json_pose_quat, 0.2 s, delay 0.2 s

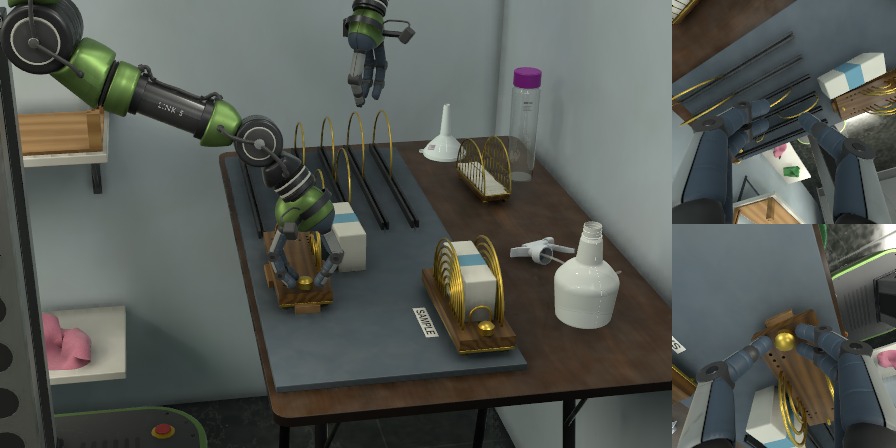R 395 -280 67, 0 0 -100, -94 34 0, 26, tips 0 -22 145, 12 21 146, -12 21 146. L 551 50 251, 0 0 -100, -53 -85 1, 31, tips 0 25 145, 12 -23 146, -12 -24 146. Base. Camera 180 -1815 888, 15 89 -43, 99 -17 1
{"right": {"position": [0.395, -0.280, 0.067], "rotation": [0.002, -0.576, 0.817, -0.001], "gripper": 0.026, "thumb": [0.000, -0.022, 0.145], "index": [0.012, 0.021, 0.146], "middle": [-0.012, 0.021, 0.146]}, "left": {"position": [0.551, 0.050, 0.251], "rotation": [0.003, 0.961, -0.277, -0.001], "gripper": 0.031, "thumb": [0.000, 0.025, 0.145], "index": [0.012, -0.023, 0.146], "middle": [-0.012, -0.024, 0.146]}, "base": [0.000, 0.000, 0.000]}

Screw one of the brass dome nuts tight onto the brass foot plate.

{"right": {"position": [0.394, -0.280, 0.067], "rotation": [0.001, -0.491, 0.871, 0.000], "gripper": 0.016, "thumb": [0.000, -0.017, 0.145], "index": [0.012, 0.017, 0.146], "middle": [-0.012, 0.017, 0.146]}, "left": {"position": [0.551, 0.050, 0.250]}}
